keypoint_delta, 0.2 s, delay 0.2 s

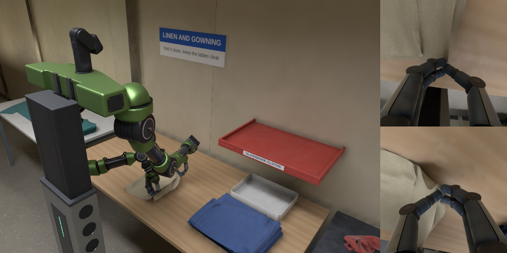R -44 1036 1499, 3 100 0, 98 -3 -18, 0, tips 0 -11 144, 12 3 146, -12 1 146. L -195 1035 1297, 1 100 1, 81 0 -59, 0, tips 0 7 143, 12 -3 146, -12 -3 145. Base. Camera 1107, 1 43 90, 100 -1 0

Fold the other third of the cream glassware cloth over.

R500456500496500501505500499t500524486i500480489m500480488 L500457501500499499500499499t500477486i500520489m500517490 B500500500
